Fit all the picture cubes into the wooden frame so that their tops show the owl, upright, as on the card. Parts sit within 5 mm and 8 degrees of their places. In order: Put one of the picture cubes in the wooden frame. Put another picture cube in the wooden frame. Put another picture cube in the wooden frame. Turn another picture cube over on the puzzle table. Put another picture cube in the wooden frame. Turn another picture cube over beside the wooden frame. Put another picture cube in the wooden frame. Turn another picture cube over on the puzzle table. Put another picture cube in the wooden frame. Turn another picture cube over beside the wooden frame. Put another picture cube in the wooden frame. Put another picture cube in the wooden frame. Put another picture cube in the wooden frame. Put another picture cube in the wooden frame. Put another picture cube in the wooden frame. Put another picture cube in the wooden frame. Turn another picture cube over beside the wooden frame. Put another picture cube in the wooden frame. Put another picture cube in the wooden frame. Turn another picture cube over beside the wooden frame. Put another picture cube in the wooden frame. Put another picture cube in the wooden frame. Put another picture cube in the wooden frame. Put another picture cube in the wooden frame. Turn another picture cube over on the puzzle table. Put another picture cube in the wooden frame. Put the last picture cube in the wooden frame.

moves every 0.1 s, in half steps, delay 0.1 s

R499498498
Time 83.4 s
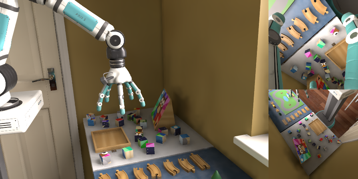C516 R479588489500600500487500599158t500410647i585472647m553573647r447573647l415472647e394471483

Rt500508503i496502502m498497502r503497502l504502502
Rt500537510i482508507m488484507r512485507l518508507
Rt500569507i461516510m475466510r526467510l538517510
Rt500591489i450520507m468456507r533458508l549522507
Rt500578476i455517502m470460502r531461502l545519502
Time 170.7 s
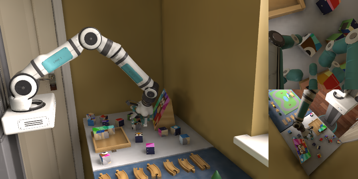C516 R497648592478591535583499555051t500453646i526492608m516521647r484521647l475492608e439519547

R493482519448500467500
R495484515463500476500
R495488510478500485500
hold
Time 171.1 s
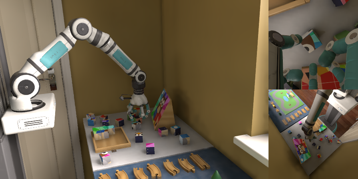C516 R496645595498600503583500555051t500453646i526492608m516521647r484521647l475492608e431514556

R497496499496500498500
hold
hold
R496508501
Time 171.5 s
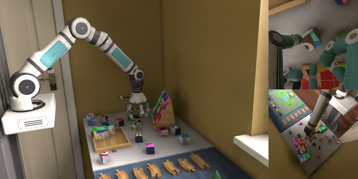C516 R496645595500600500583500555051t500453646i526492608m516521647r484521647l475492608e431514556

R494520502
R491532501
R493538500
R493536500
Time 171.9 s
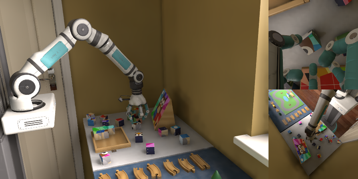C516 R495650596500600500583500555051t500453646i526492608m516521647r484521647l475492608e432517558

R497524499
R496510498
R498502497
R499498498
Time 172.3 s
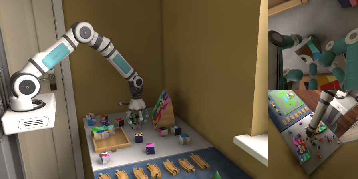C516 R494655596500600500583500555051t500453646i526492608m516521647r484521647l475492608e434519559

hold
Rt500511500m498497500r503497500
Rt500513501
Rt500513500m498497500
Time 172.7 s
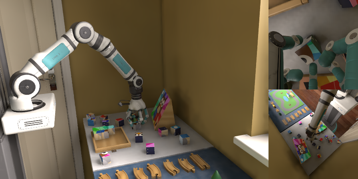C516 R495655596500600500583500555042t500461647i526492608m514520647r486520647l475492608e434519559

Rt500509500
Rt500506499r500499500
Rt500509498m498498499r500498500
Rt500511497m498496498r500496499
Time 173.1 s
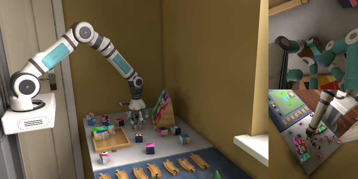C516 R495655596500600500583500555038t500467647i526492608m514520647r487520647l475492608e434519559

Rt500513496m497495497r501494499
Rt500513496m498492497r501492498
Rt500513495m498490496r502491497
Rt500513494m498488495r502489495
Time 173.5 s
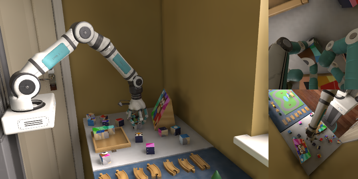C516 R495655596500600500583500555037t500469647i526492608m513521647r486520648l475492608e434519559

hold
hold
R499478498
R498452497501500502500
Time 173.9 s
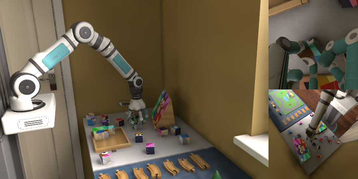C516 R495654596500600500583500555036t500469647i526492608m513520647r487519647l475492608e433518558

R486418490501504504500
R467400476497508509500
R434422450492520524500
R402464428486532538500
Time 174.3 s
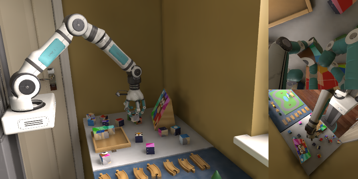C516 R487636591492600498587508549036t500469647i526492608m513520647r487519647l475492608e426507553

R390494419482538543500
R393506424480534539500
R419516443486522526500
R451522465493510514500
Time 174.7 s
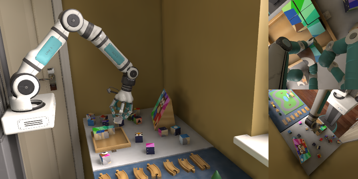C516 R466637576466594491590535526036t500469647i526492608m513519647r487519647l475492608e425505549

R477516484
hold
hold
hold
R499508496
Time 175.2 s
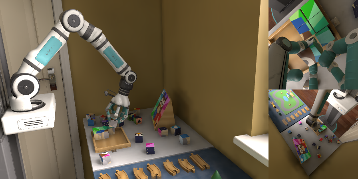C516 R463639574464593490589538525036t500469647i526492608m513519647r487519647l475492608e425505549

R500522493499498498500
R500540493
R497550495499498498500
R496546498
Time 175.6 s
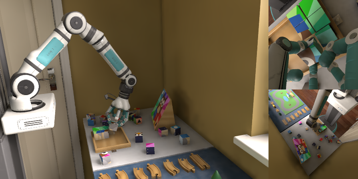C516 R464647573464593489589537525036t500469647i526492608m513519647r487519647l475492608e429509551

R495532503
R493518507
R491508508
R493504504
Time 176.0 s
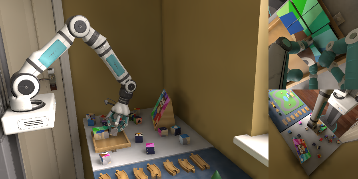C516 R462652575465593489589537525036t500469647i526492608m513519647r487519647l475492608e431512553

R497502502
R497502499
hold
hold
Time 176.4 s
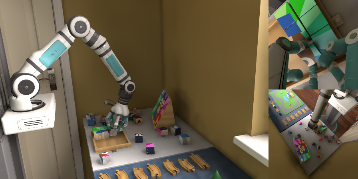C516 R462653575465593489589537526036t500468647i526492608m513519647r487519647l475492608e431512553

hold
Rt500487499m500497500r501498499
Rt500490498m500496500r501497499
Rt500491497m500496500r501497499
Rt500486499m500499500r500499500
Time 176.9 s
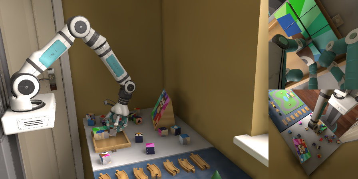C516 R462653575465593489589537525039t500459646i526492608m513517647r487517646l475492608e431512553

Rt500492501m500501500r500501500
Rt500496502m500502500
Rt500502501m500502500r500502501
hold
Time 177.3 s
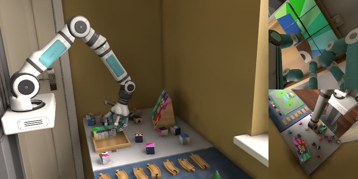C516 R462653575465593489589537525045t500452646i526492608m513517647r487518646l475492608e431512553

hold
R499478498
R501458504499502498500
R511442531493514493500
R523440561486526485500
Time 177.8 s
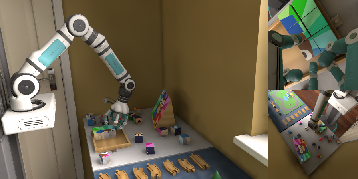C516 R462647576466593489590536524045t500453646i526492608m513518647r487518647l475492608e427509553

R534456585480540477500
R536476596476552470500
R537490600476556468500
R538494602480558465500
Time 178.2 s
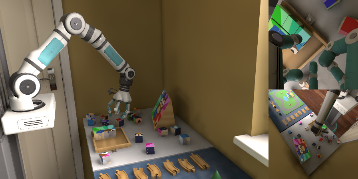C516 R470640595478596483597520489045t500453646i526492608m513518647r487518647l475492608e423511562

R538498602482560462500
R539500603484560460500
R540504605488556463500
R540510601491550465500
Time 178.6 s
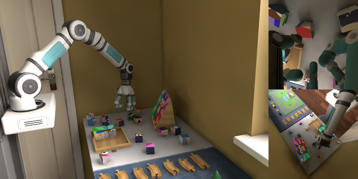C516 R479640617496597475585491448045t500453646i526492608m513518647r487518647l475492608e423521575

R529514577496532476500
R518514546500514488500
R509508518
hold
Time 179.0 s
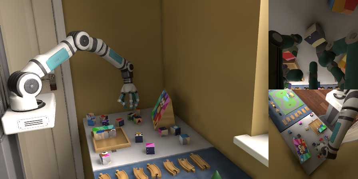C516 R484643632504596472571478433045t500453646i526492608m513518647r487518647l475492608e424532582

hold
hold
R499498498
R499496498500502500500
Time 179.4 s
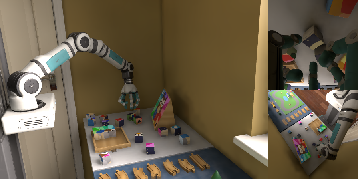C516 R484643632504596473571478433045t500453646i526492608m513518647r487518647l475492608e424532582

R499490498503510498500
R499482496508522497500
R499478491515546497500
R500484488521570496500
